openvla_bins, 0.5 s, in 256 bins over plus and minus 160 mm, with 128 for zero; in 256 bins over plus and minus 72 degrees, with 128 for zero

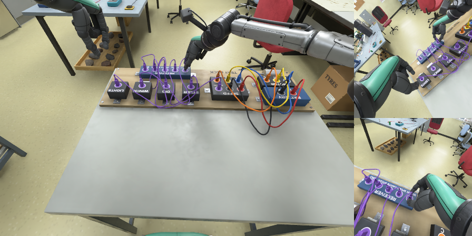R 36 -210 611, -40 59 70, 2 -76 65, 10, tips 15 29 125, 16 65 126, 6 44 69, -10 40 61, -22 39 56. L -195 -181 408, 6 67 74, -26 73 -63, 13, tips 15 -27 124, 15 -67 125, 7 -43 74, -10 -40 66, -22 -39 59. Base. Head 0 40. Camera 401, 0 -64 -77

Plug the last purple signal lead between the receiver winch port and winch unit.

125 122 122 128 152 103 22 128 128 128 128 128 128 128 127 131 128 129 130 128 128 130 128 128 128 128 128 128 33 128 128 128 128 128 128 128 128 128 128 128 128 128 128 128 128 128 128 128 128
